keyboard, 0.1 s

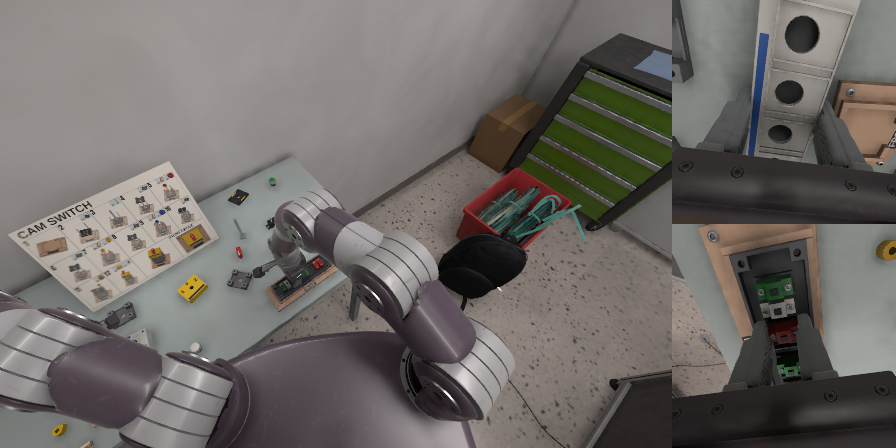R -131 856 380, 0 100 1, -61 -1 79, 27. L -618 866 153, 0 100 0, 51 0 -86, 58. Base. Camera 894, 0 82 57, 100 0 0

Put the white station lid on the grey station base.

R> z11 L> x10
